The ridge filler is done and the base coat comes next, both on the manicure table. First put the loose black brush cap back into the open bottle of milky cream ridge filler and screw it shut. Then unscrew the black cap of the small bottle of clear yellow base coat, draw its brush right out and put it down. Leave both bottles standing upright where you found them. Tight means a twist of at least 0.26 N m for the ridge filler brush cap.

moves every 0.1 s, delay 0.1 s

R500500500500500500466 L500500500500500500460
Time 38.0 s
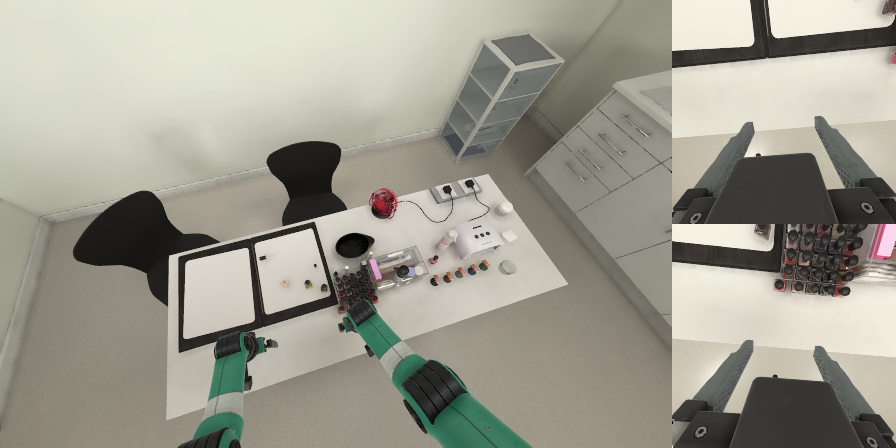C563 R515725269500600500596500527080e539621233 L439725253500600500596500527080e452620212

R495500500501498502500 L493499505503502503500
R488499501504495505500 L483498513507505507500
R477496500507490510500 L467492525513512515500
R467491496510484515500 L452484536519518523500
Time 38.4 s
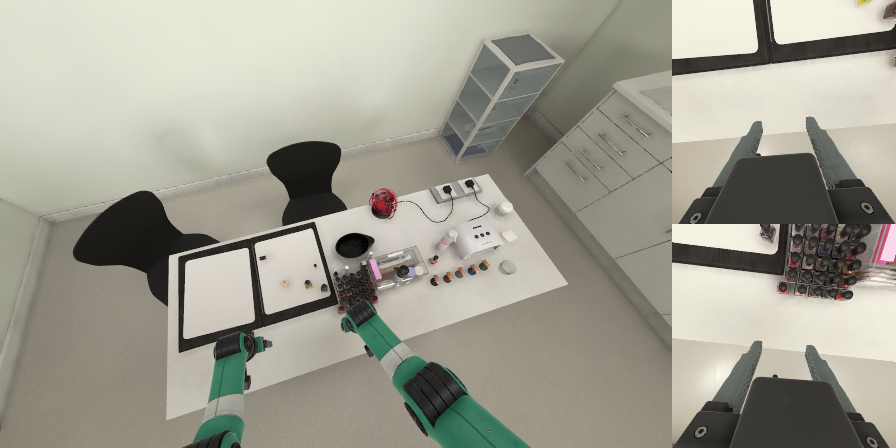C563 R513725269497600502595502530050e539621232 L437725255496600504597503524050e452621211

R458483491512479519500 L443474542521524530500
R454474484513474521500 L440465543520528535500
R451465478514471523500 L443458541516531538500
R451458472515469523500 L447453539512533540500
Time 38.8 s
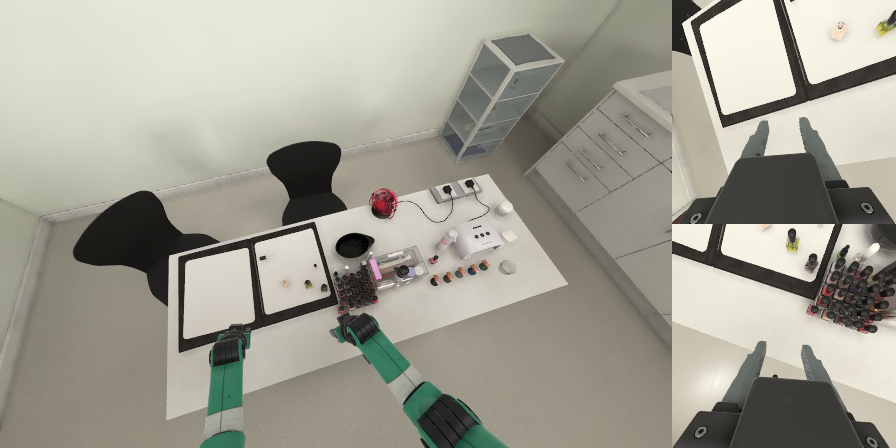C563 R500719267476596512584514552046e545628220 L419717268471591530595530503040e454625203

R450452467516468523500 L455450537508535541500
R450448464517468523500 L463449535504536543500
R450444462518468523500 L474450535504537542500
R450442461518469524500 L486451536505537540500
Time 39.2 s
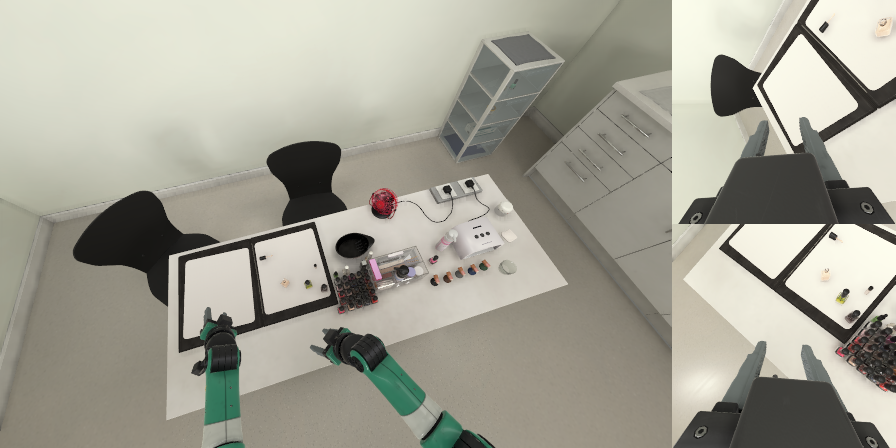C563 R484704257449585515556520580046e554632207 L405701280451569553568569474040e455627199

R451442460518470523500 L500457536511535530500
R454444462518473522500 L512461534518531518500
R458448464517476520500 L520467528521529509500
R464455469515480518500 L525470522518531510500
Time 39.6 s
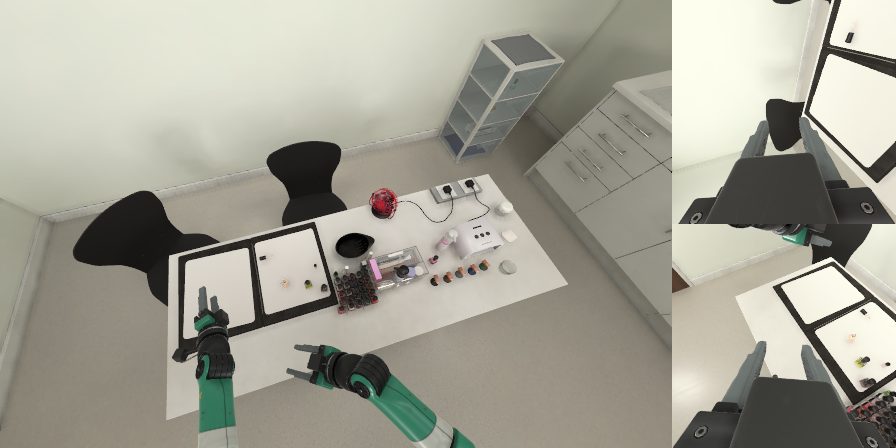C563 R469686244427567510523511597046e559632200 L405688291457545578531589466040e454628196

R472465475511485514500 L529476515511535518500
R482478485507491509500 L531486508503538529500
L533497501496539537500
L534507496493540541500
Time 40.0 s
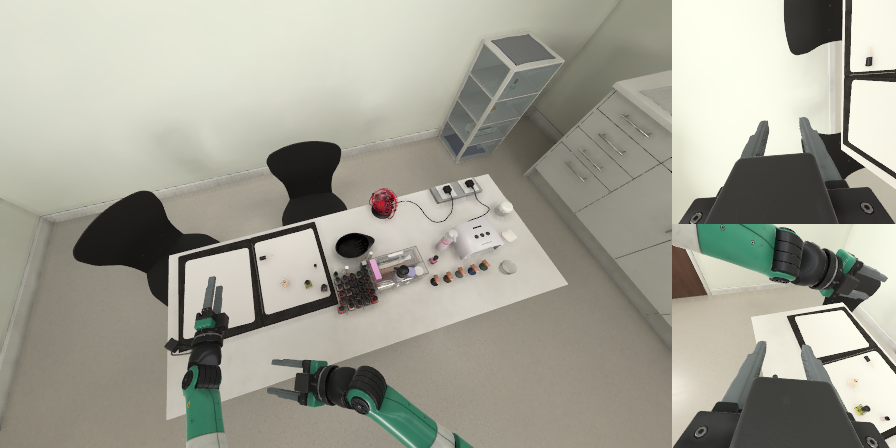C563 R460675237417555506507500600046e561632199 L414681296483529594499596471040e450627195

L534512492491540542500
R500500500 L531515488491541542500
L528516483491541541500
L523516479492542539500
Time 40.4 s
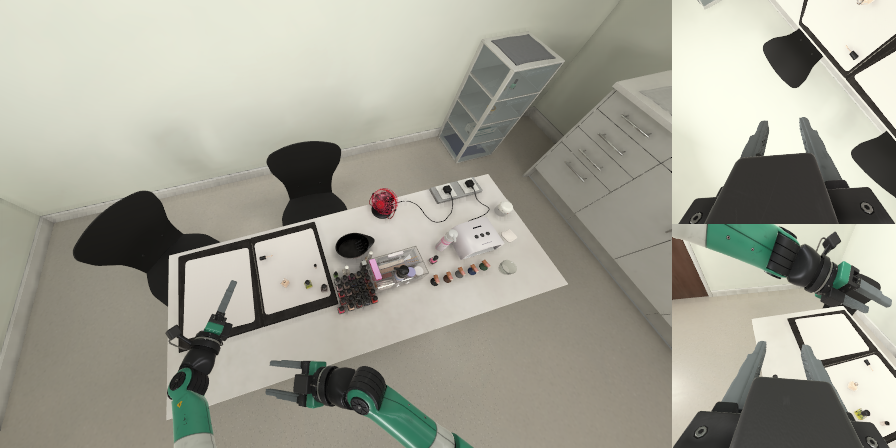C563 R460675237416554505506500600046e561632199 L424684293511536593444579476040e447626196

L516515475492543538500
L508513471492543537500
L498510467491544536500
L486504464490543534500
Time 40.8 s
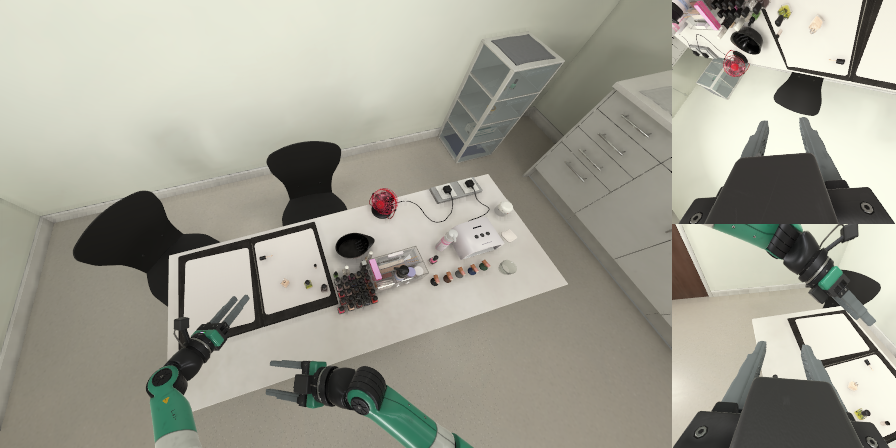C563 R460675237416554505506500600046e561632199 L430689285533552579411546507040e443625197

L474497462488542533500
L460486462486540533500
L449475462485537531500
L442464465484531529500
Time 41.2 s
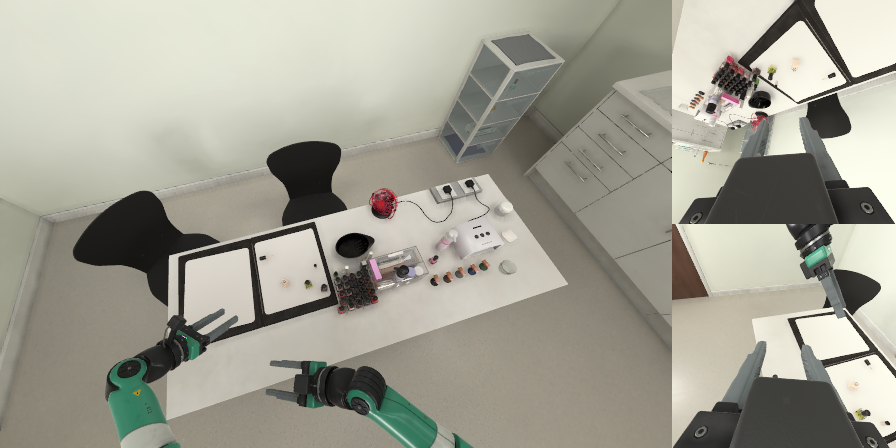C563 R460675237416554505506500600046e561632199 L421688273540575553412515545040e437622199

L442458469485524524500
L452459477487516519500
L465466484490510513500
L480479492494505508500
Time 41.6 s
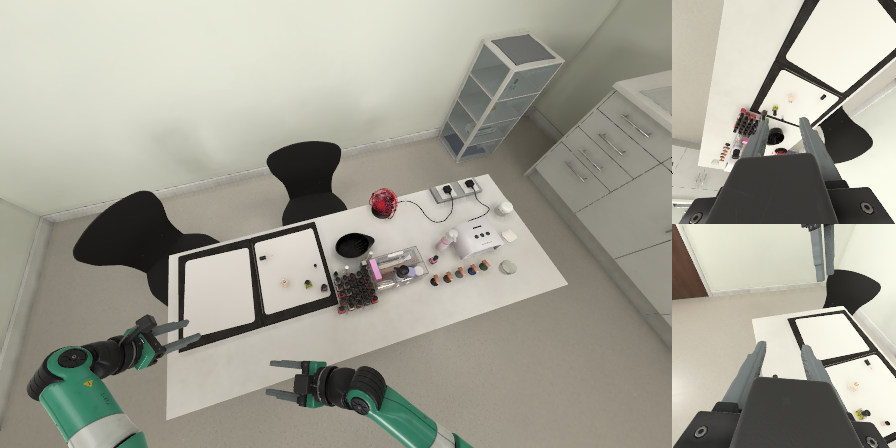C563 R460675237416554505506500600046e561632199 L404675263529591531425501566040e430616203

hold
hold
L499499501
hold
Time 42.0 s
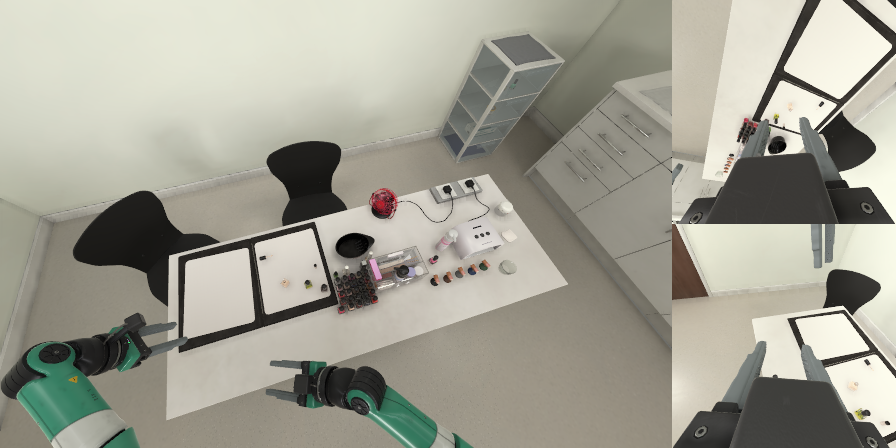C563 R460675237416554505506500600046e561632199 L400672262525593526427500568040e428614205

hold
B503503495
B509509484
B518517468
B527525453
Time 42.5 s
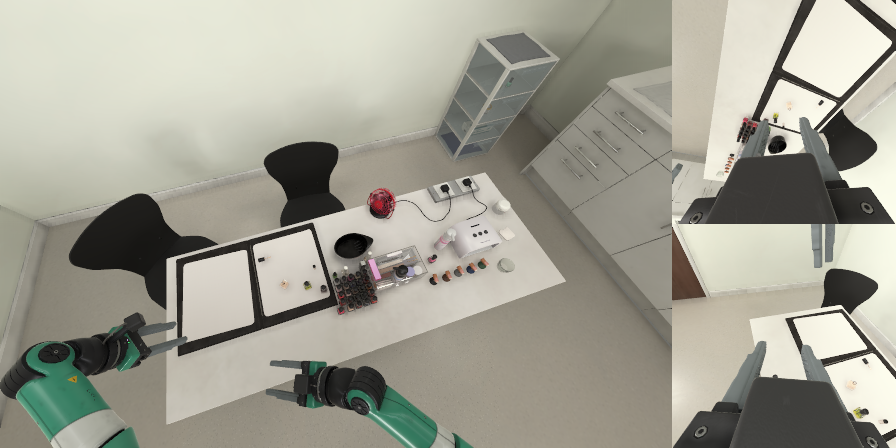C563 R460674236416554504505500600046e562631200 L400671261524593527426500567040e429613203

B535532440
B540537430
B544540423
B546541421
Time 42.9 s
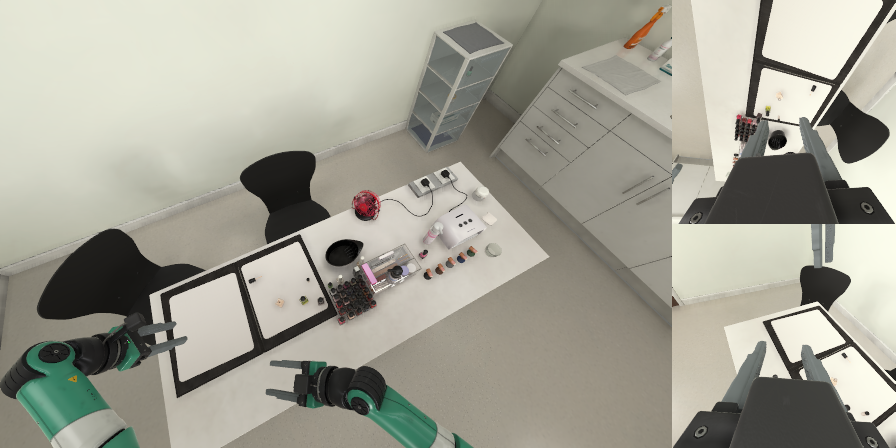C562 R459673240416554507508500600046e561630200 L400670267525593526428500569040e429612206

B546540422
B544538426
B539534432
B532529443
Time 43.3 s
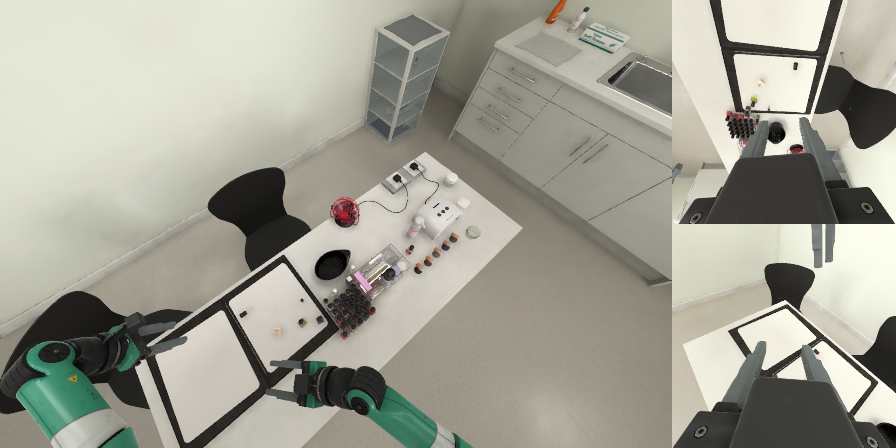C563 R462672234416554506507500600046e565630195 L403669260525593526428500569040e432611199

B524523457
B516515472
B507507487
hold
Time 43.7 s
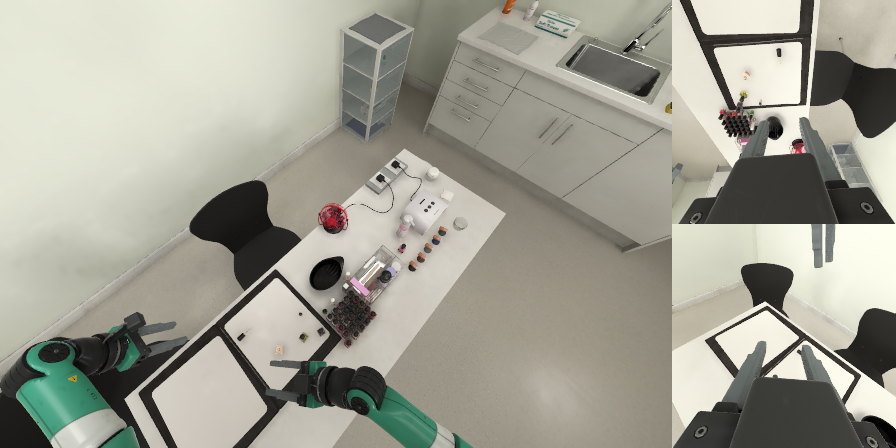C563 R463673236416554504505500600046e565631199 L403670260524593527426500567040e433612203

hold
hold
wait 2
R500501500 L500501500
R500503500e500503500 L500503500e500503500
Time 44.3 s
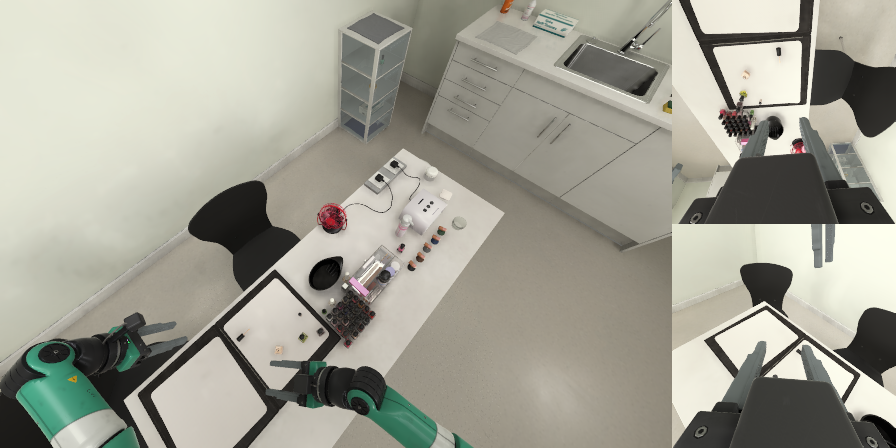C563 R464673235416554504504500600046e565631199 L404670259524593527426500567040e433612203

R500508500e500508500 L500508500e500508500
R500513500e500513500 L500513500e500513500
R500518500e500519500 L500518500e500518500
R500522500e500523500 L500522500e500523500
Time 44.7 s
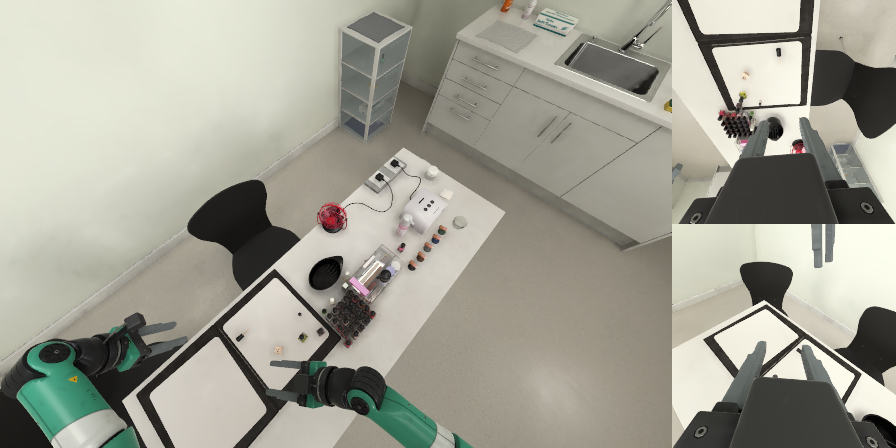C563 R461676235416554504505500600046e562633198 L401673259524593527426500567040e430615203

R500527500e500526500 L500527500e500526500
R500531500e500527500 L500531500e500528500
R500534500e499528501 L500534500e500528500
R500532500e499528500 L500532500e500528500
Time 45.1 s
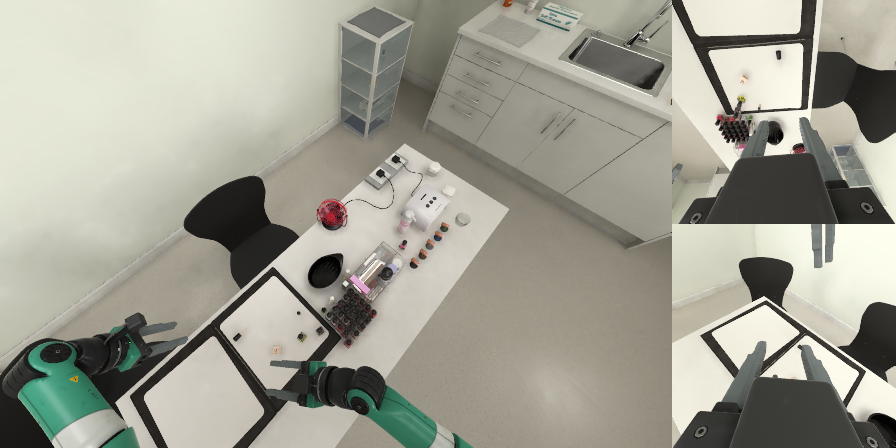C562 R460677243416554505505500600046e562632206 L401673268525593527426500568040e429614211

R500530500e500528500 L500530500e500528500
R500528500e500528500 L500528500e500528500
R500527500e500528500 L500527500e500528500
R500527500e500528500 L500527500e500528500
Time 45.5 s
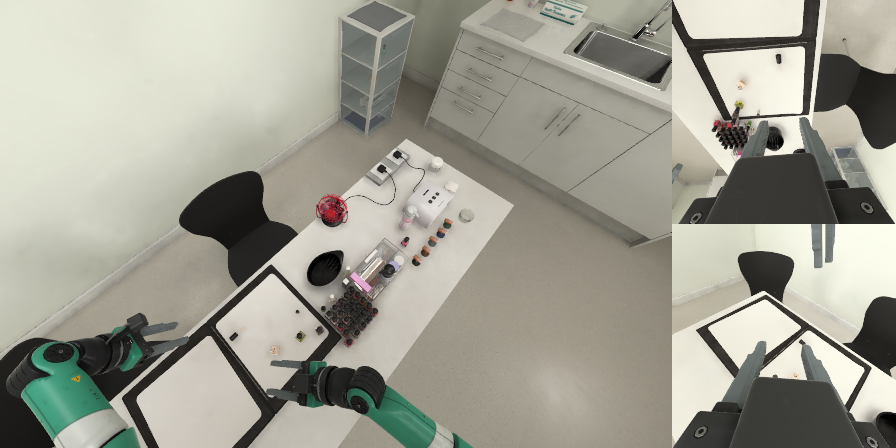C563 R461676236416554504504500600046e563631200 L401673261524593527426500567040e430613204

R500528500e500528500 L500528500e500528500
R500528500e500528500 L500527500e500528500
R500529500e500528500 L500528500e500528500
R500527500e500528500 L500527500e500528500
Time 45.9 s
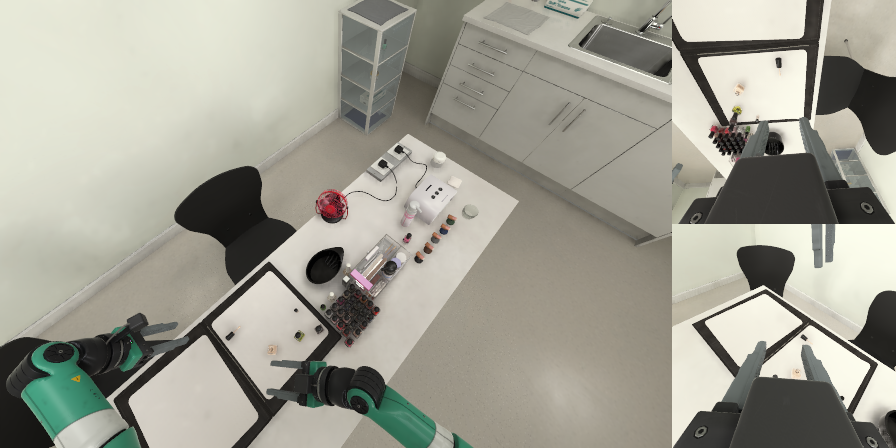C563 R464677237416554503504500600046e566631201 L404673261524593527425500566040e433613204

R500527500e500528500 L500527500e500528500
R500528500e500528500 L500528500e500528500
R500528500e500528500 L500528500e500528500
R500528500e500528500 L500528500e500528500
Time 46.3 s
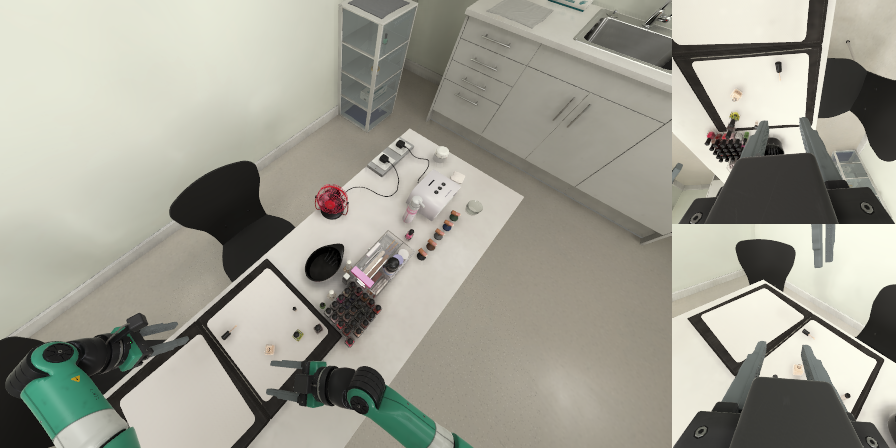C563 R459677237416554504504500600046e561632201 L399673261524593527426500567040e428613204

R500528500e500528500 L500528500e500528500
R500527500e500528500 L500528500e500528500
R500529500e500528500 L500529500e500528500
R500527500e500528500 L500528500e500528500
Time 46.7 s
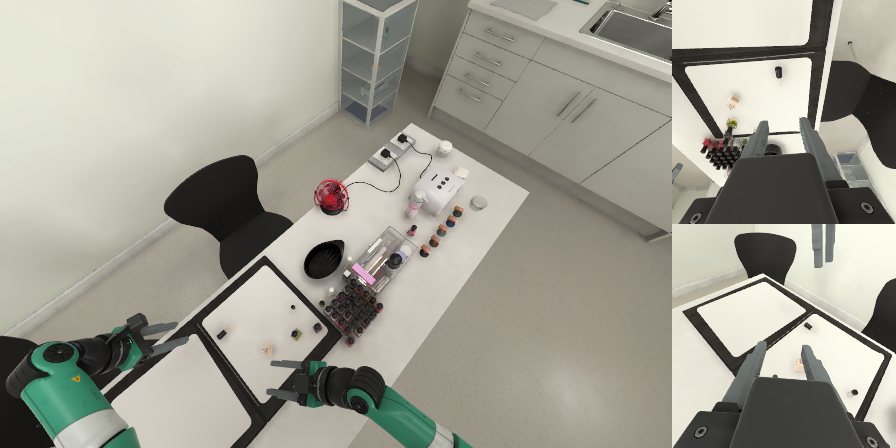C562 R464674235416554504505500600046e565629199 L404671260524593527426500567040e433611203

R500528500e500528500 L500528500e500528500
R500528500e500528500 L500528500e500528500
R500527500e500528500 L500527500e500528500
R500529500e500528500 L500528500e500528500
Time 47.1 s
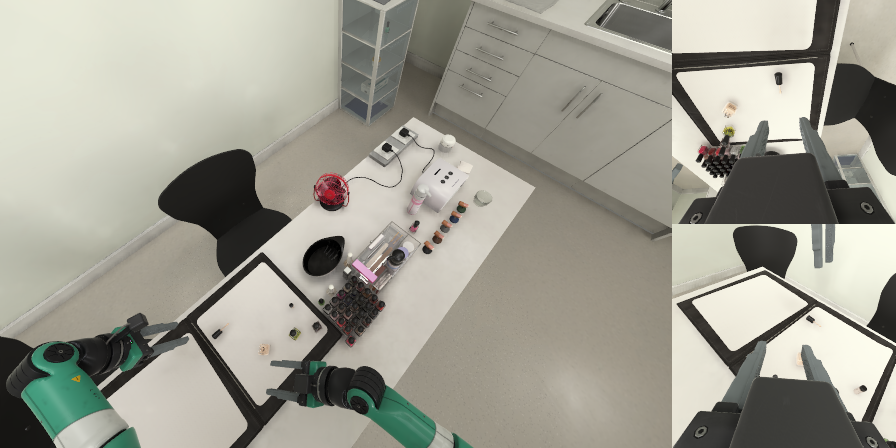C563 R458677235416554504505500600046e560631199 L399673260524593527426500567040e427613203

R500528500e500528500 L500527500e500528500
R500529500e500528500 L500528500e500528500
R500528500e500528500 L500528500e500528500
R500527500e500528500 L500527500e500528500
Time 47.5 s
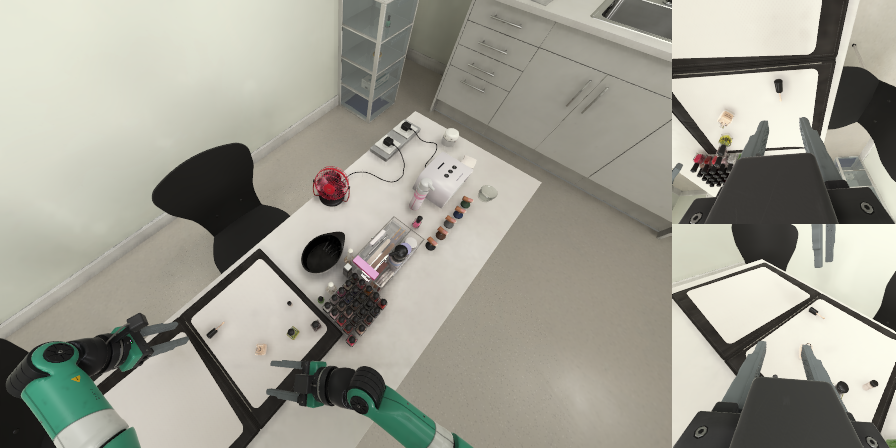C563 R462676235416554504505500600046e564631199 L403673260524593527426500567040e431613203

R500526500e500528500 L500527500e500528500
R500527500e500528500 L500528500e500528500
R500527500e500528500 L500527500e500528500
R500525500e500528500 L500525500e500528500
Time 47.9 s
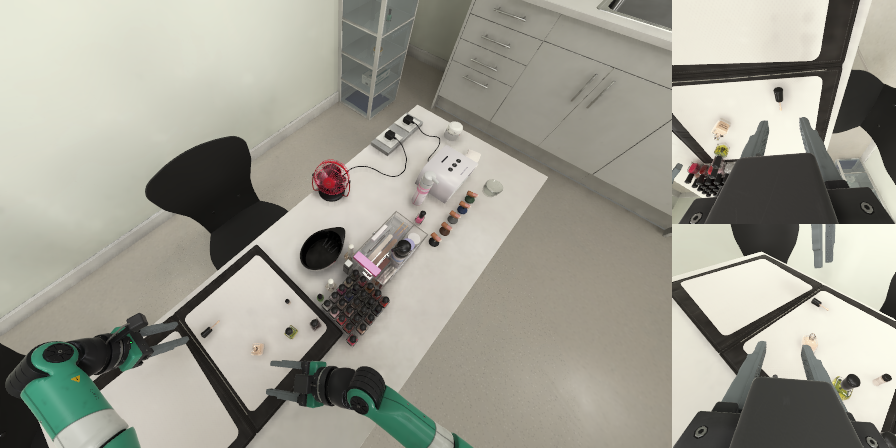C562 R460677239416554505506500600046e561632202 L400673264525593527426500568040e429613208

R500521500e501527499 L500520500e500527500
R500516500e501521499 L500516500e500521500
R500511500e501514500 L500511500e500514500
hold
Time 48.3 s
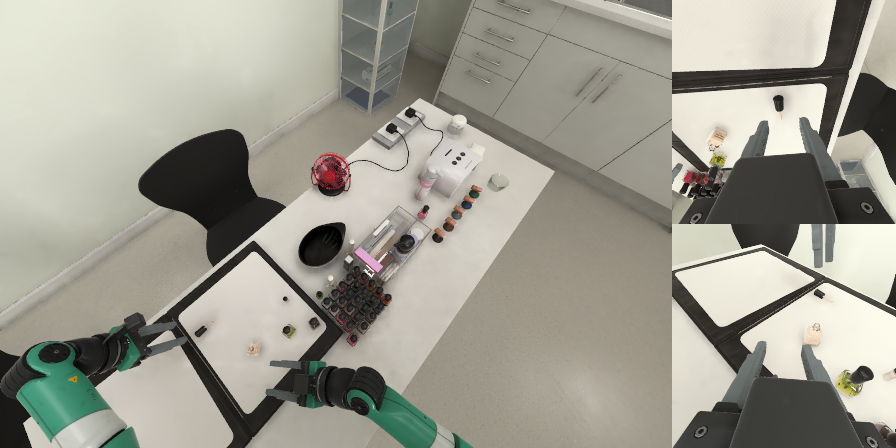C562 R462676237416554505505500600046e563633200 L402672262525593527426500568040e431615205

hold
hold
L500502500
L502507500
L505514501
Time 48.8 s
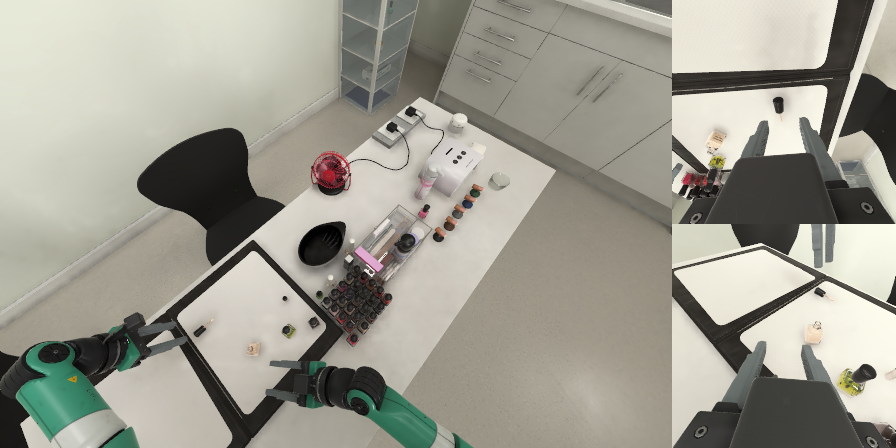C562 R461675235416554504505500600046e562633199 L401672260524593527426500567040e430615203

L508524501
L510531502500501500500
L509533502
L507529502
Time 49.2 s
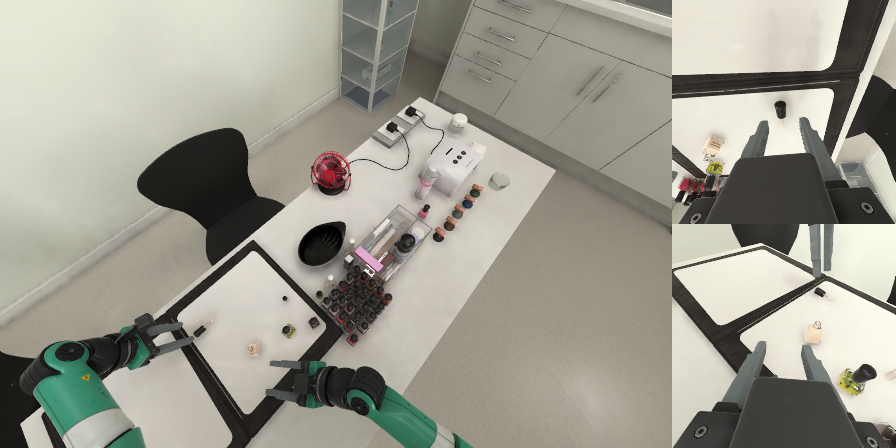C562 R461675235416554504505500600046e562633199 L403678260525593527426500567040e431616203

L504522501
L502516501
L501511501
L500508501
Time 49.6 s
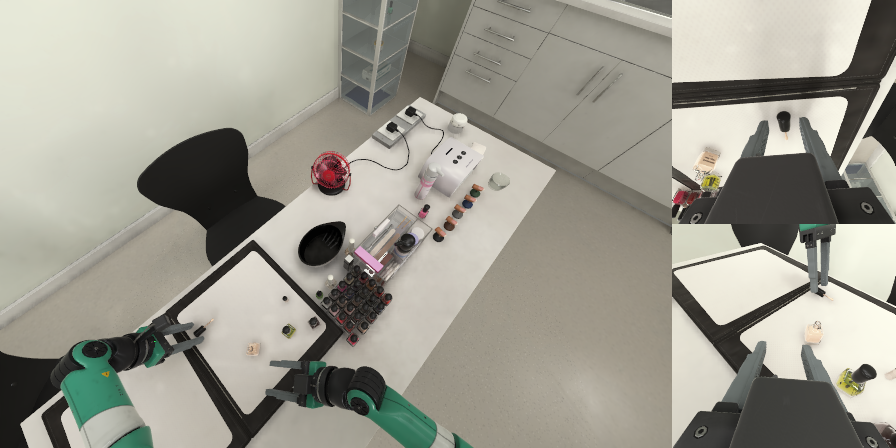C562 R461675235416554504505500600046e562633199 L405686261525593527426500568040e431615204

hold
hold
hold
L500500500500500500460
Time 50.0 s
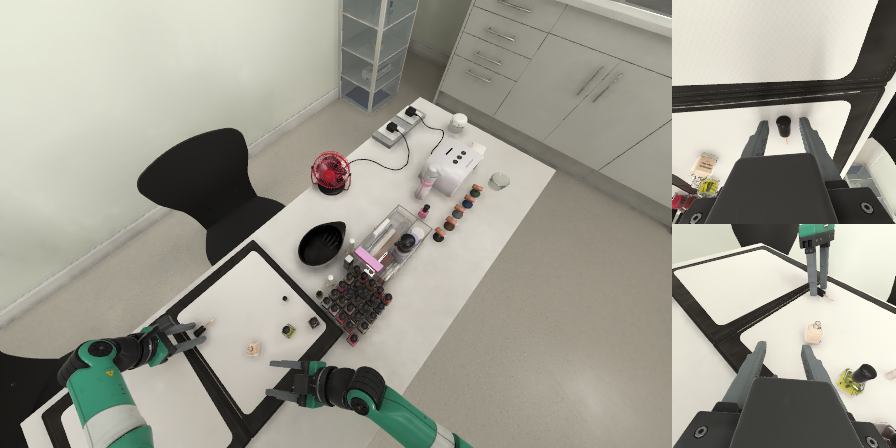C562 R461675235416554504505500600046e562633199 L405688261525593527426500568040e431615204

hold
hold
hold
hold
hold
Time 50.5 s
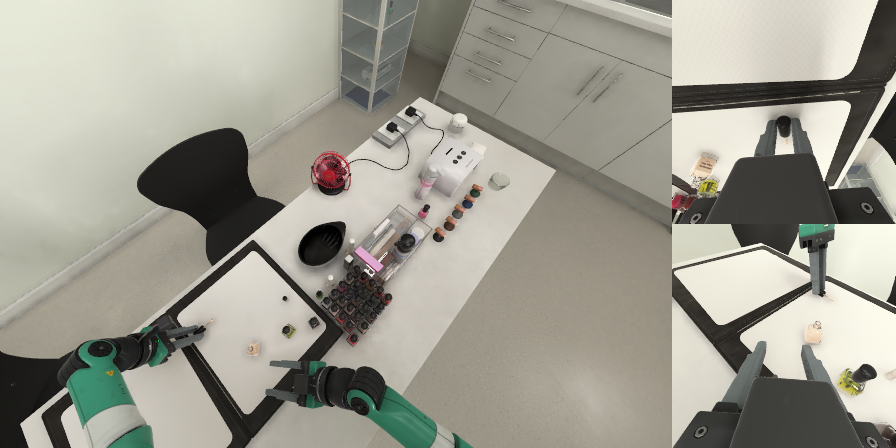C562 R461675235416554504505500600046e562633199 L405688261525593527426500568018e431615204

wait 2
R496502507500500500494 L500490501500497499500
R491504514 L501480501500492496500
R484506526 L506470499499479489500
R480506533 L511468496497465480500
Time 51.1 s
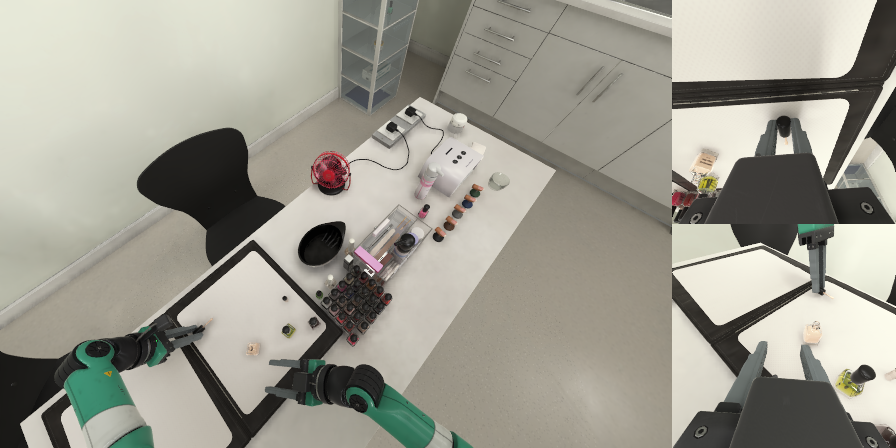C562 R460676237416554504505500600040e561633200 L405686261525593527424501565017e431616204

R481505534 L517473493495455473500
R485503529 L519479493493450469500
R492502519 L520484494492450466500
L519487496490450465500
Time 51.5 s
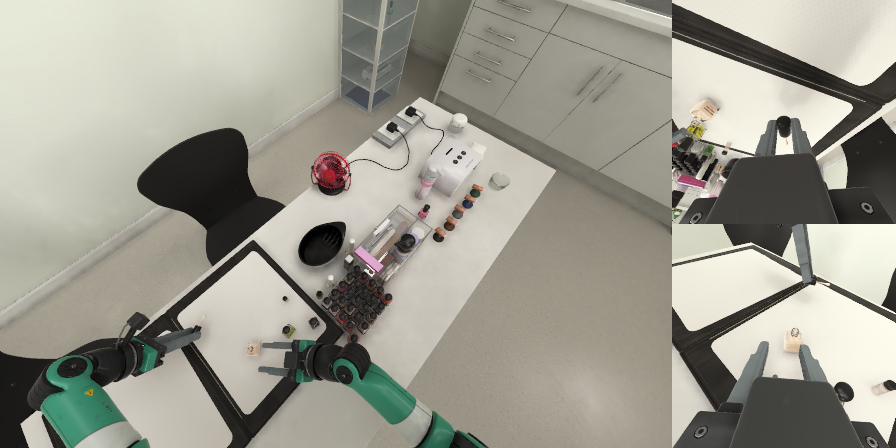C562 R454677247416554504504500600040e552632208 L409677260533587536407523528017e433619198

L518488497489451463500
L516487499487453463500
L515487499486454461500
L513485500485455460500
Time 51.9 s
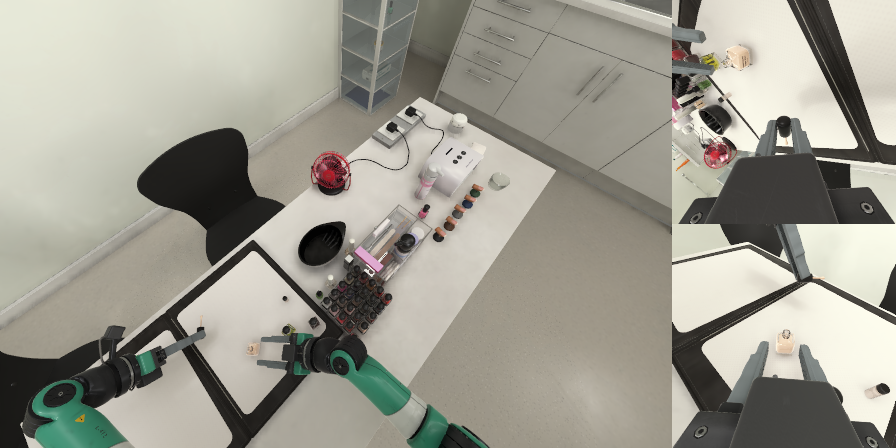C562 R453678249416554504504500600040e550631209 L415672259542577548423559474017e436623193

L511484501484456459500
L509483501483458458500
L508481501483460457500
L507480501482461455500
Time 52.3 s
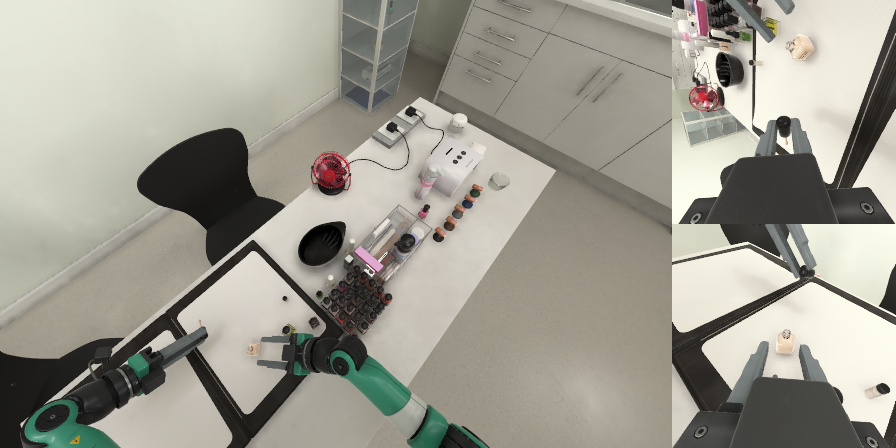C562 R453678249416554504505500600040e550631209 L419667259548565559477574436017e438625189

L506478499481462454500
L505475498480463453500
L504473495479465453500
L504472494479467453500
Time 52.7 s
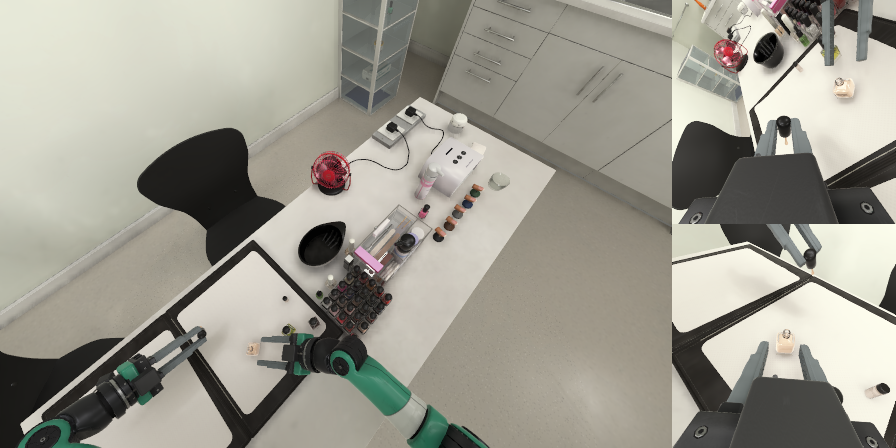C562 R453678249416554504505500600040e550631209 L421660259550553568542554427017e440626186

L504474492482472459500
L504479492486479467500
L503486494491487479500
hold
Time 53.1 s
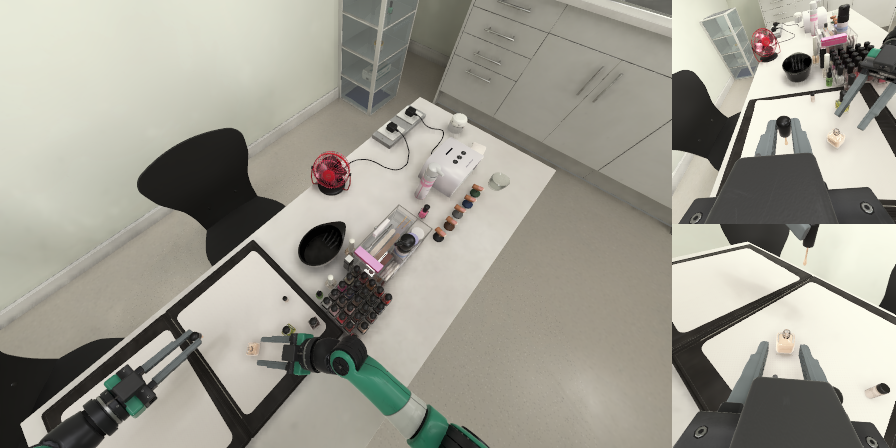C562 R453678249416554504505500600040e550631209 L422652256549545575580510441017e443628182

hold
hold
hold
R496506501500500498500
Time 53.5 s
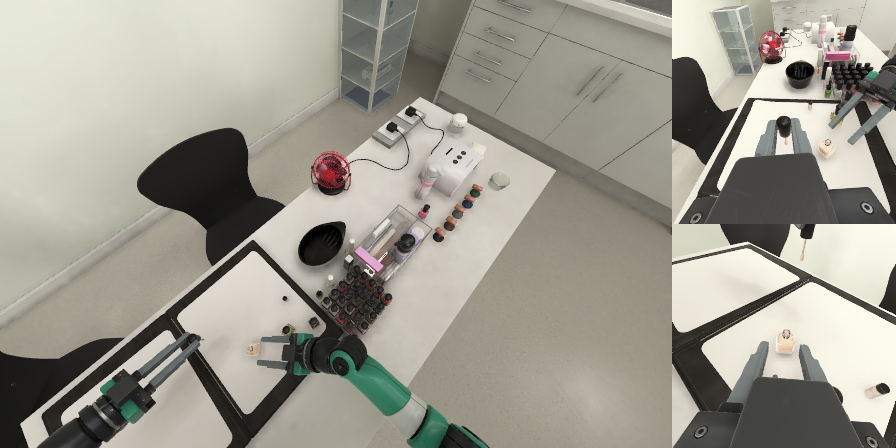C562 R453678249416554504505500600040e550631209 L422650256549543576584500445017e444629182

R491512501500500496500
R484519503500500493500
R479522503499500492500
R479521502499500492500
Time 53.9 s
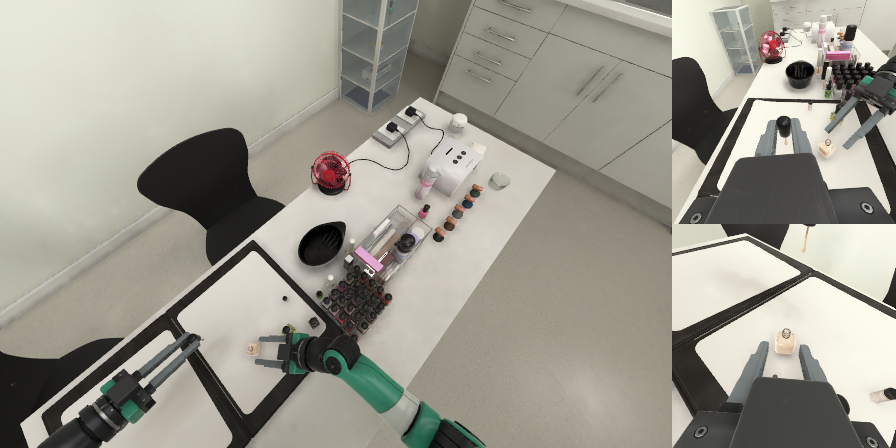C562 R450682250418558504505500600040e548631211 L422650256549543576584500445017e444629182

R481516502499500493500
R486510501500500495500
R490505501
hold
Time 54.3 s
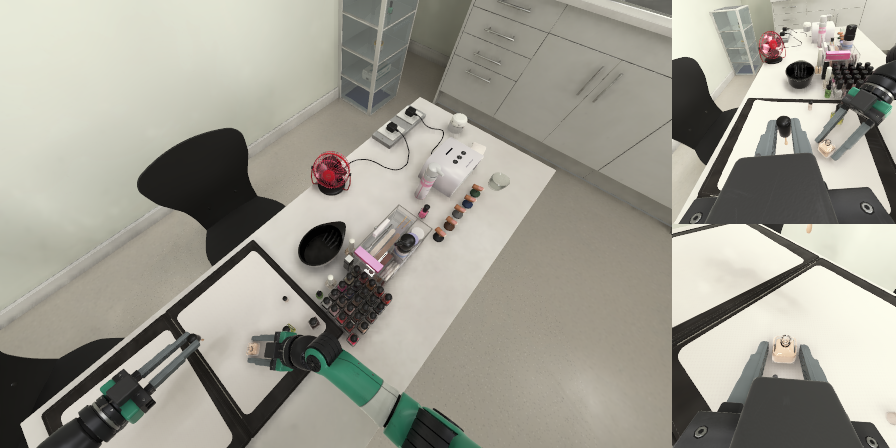C562 R444687251423563503504500600040e539627216 L422650256549543576584500445017e444629182

R497501500500500499500
hold
R500500500500500500460
R500500500500500500500
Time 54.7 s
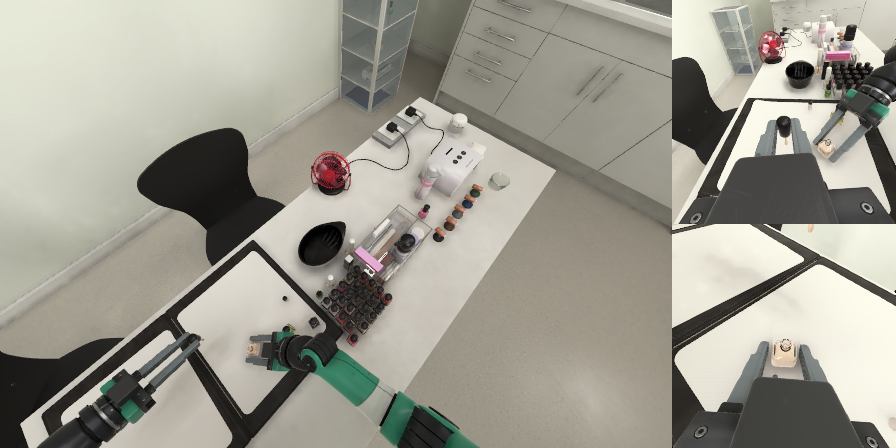C562 R443687251423564503504500600040e537627216 L422650256549543576584500445017e444629182

hold
hold
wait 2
R500499501
R499494505500501500500
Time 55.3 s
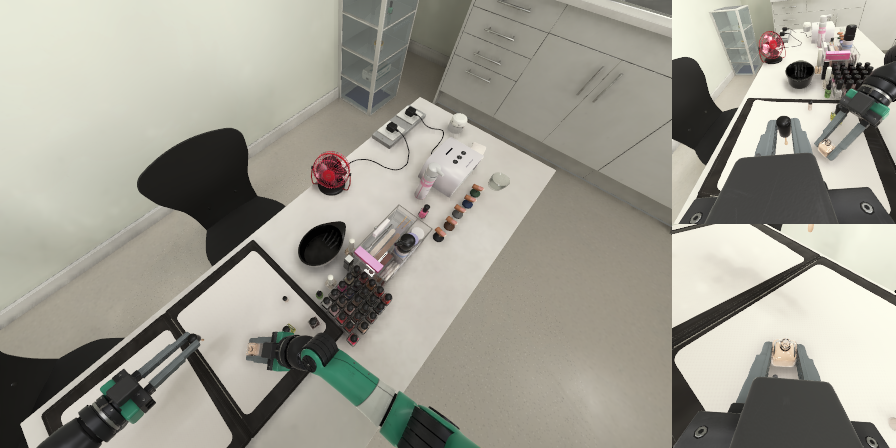C562 R443687251423564503504500600029e537627216 L422650256549543576584500445017e444629182

R498488511500502500500
R496483523500505500500
R494482534500507500500 L500500502
R493483543500509500500 L504499509
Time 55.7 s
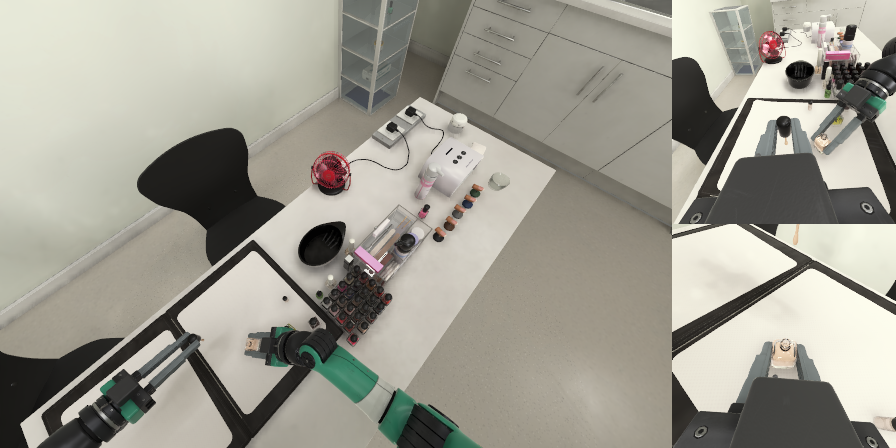C562 R442684255424564506507500600029e537626217 L422650256549543576584500445017e444629182

R492485547500510500500 L508498518
R492486549500510500500 L515496531
R492488549501510500500 L519495541
R492489549501511500500 L523495548
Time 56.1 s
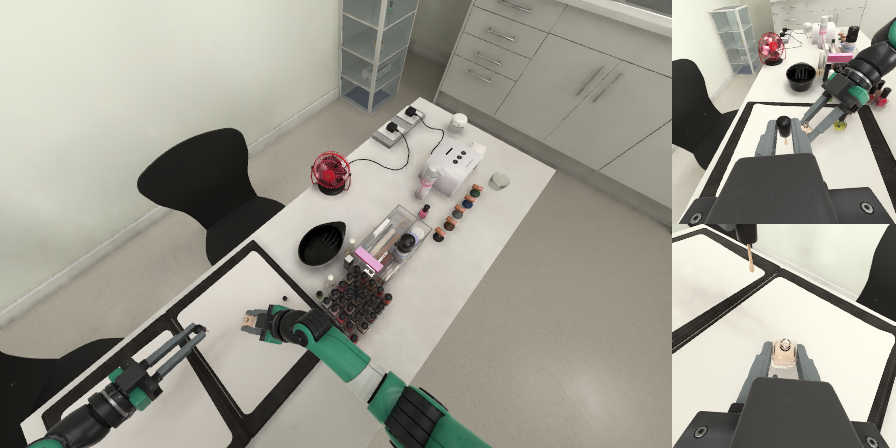C562 R439679269424564513518501598029e532622224 L425650262550543575584500445017e444628183

R493490548500511499500 L524496550
R494492542500509499500 L525498551501500499500
R495494533500507500500 L524501549
R497497520 L520506541
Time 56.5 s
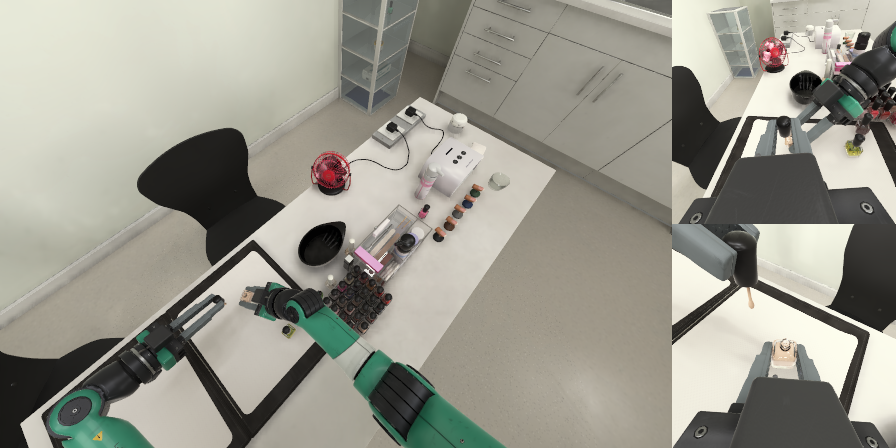C562 R437676284427564522528500596029e525615232 L433648278550542575583500445017e445627189

L514510530
L508509517
L503506508
R500499500
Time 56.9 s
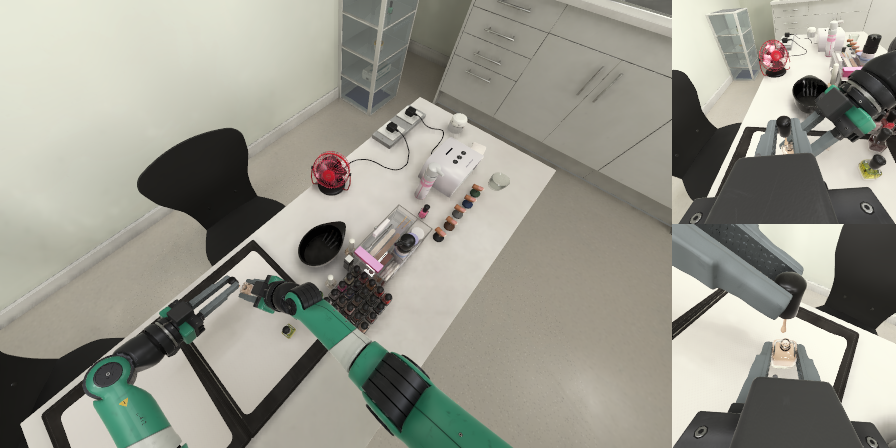C562 R436675288427564524531500595029e523611236 L437651288550542576583499445017e445626195

hold
hold
hold
L502501499
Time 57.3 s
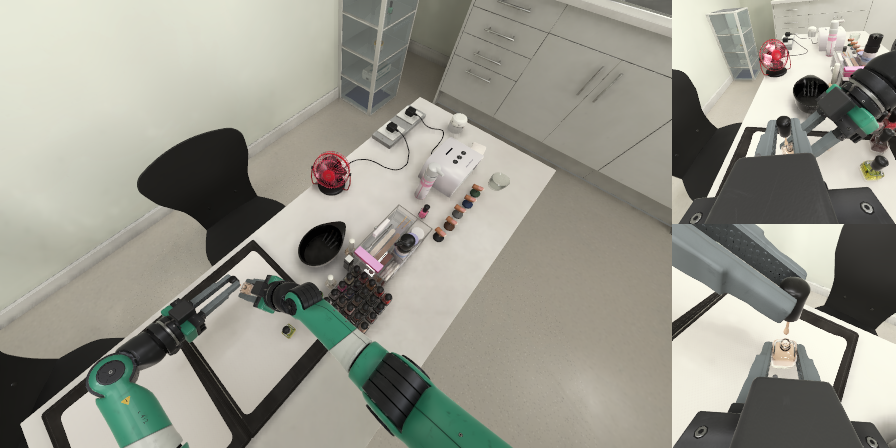C562 R436675288427564524531500595029e523611236 L438651288550542576584500445017e445625195

L504503499500499501500
L505506499
R500500500 L504508499
L502515499
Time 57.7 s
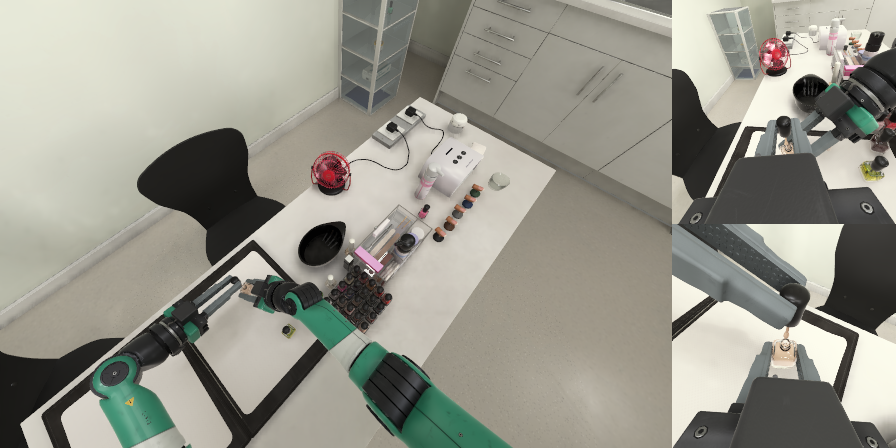C562 R436675288427564524531500595029e523611236 L439652288549542576584500446017e446626194

L501520500
L500522500
L500519501
L500515500
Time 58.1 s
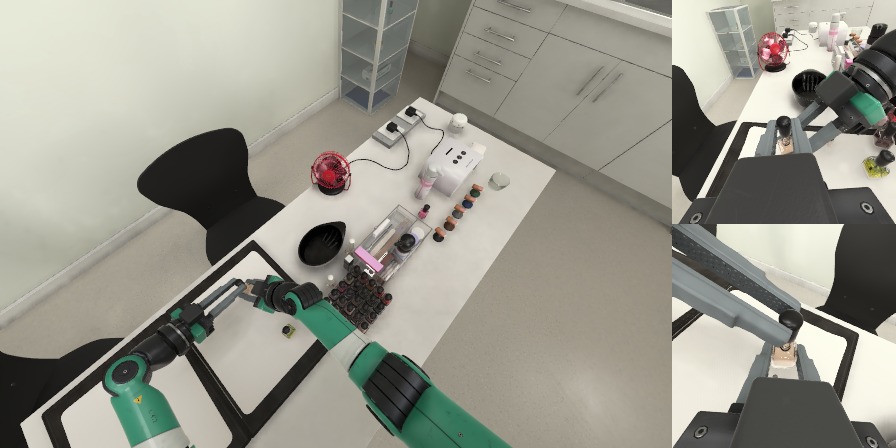C562 R436675288427564524531500595029e523611236 L439658288549542576584500446017e446626194

L500511500
L500507500
L500504500
hold
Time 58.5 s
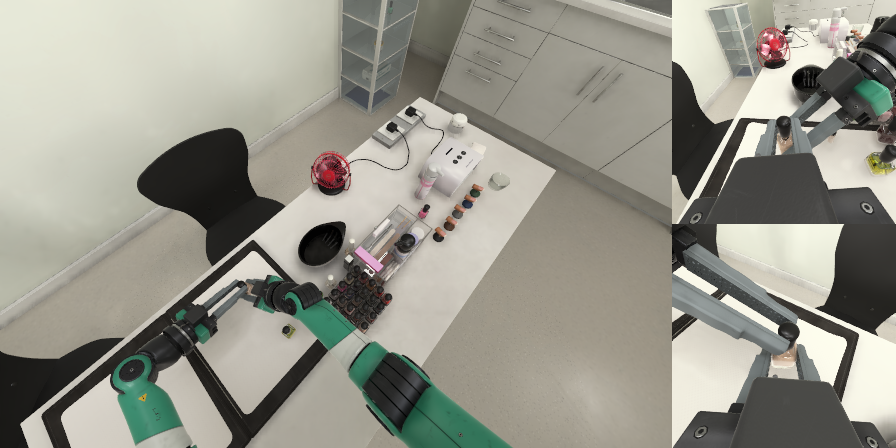C562 R436675288427564524531500595029e523611236 L439662288549542576584500446017e446626195

hold
hold
hold
hold
